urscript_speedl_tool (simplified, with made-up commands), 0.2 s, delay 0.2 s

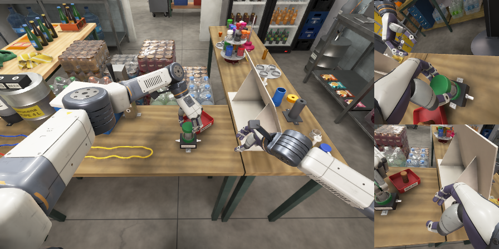R 192 523 387, -47 87 18, 36 1 93, 46, tips 15 16 125, 24 77 125, 6 77 126, -10 40 66, -21 39 60. L 8 545 488, 0 100 0, -72 0 69, 42, tips 29 -18 124, 21 -77 125, 3 -72 125, -10 -43 56, -22 -42 51. Base. Head 10 48. Camera 661, 0 74 67, 100 0 0

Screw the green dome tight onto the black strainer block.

right: speedl(in_tool([0.000, 0.000, 0.000, 0.00, 0.00, 0.00]), a=5)
right: rq_move(133)
right: set_thumb([0.000, 0.000, 0.000])
right: set_index([0.000, 0.000, 0.000])
right: set_middle([0.000, 0.000, 0.000])
right: set_ring([0.000, 0.000, 0.000])
right: set_little([0.000, 0.000, 0.000])
left: speedl(in_tool([-0.004, 0.000, -0.004, 0.00, -0.02, -0.27]), a=5)
left: rq_move(66)
left: set_thumb([-0.030, 0.086, 0.001])
left: set_index([0.008, -0.087, 0.000])
left: set_middle([0.003, -0.088, 0.001])
left: set_ring([0.001, 0.003, 0.010])
left: set_little([-0.002, 0.000, 0.015])
set_base([0.000, 0.000, 0.00])
set_head([0.00, 0.00])
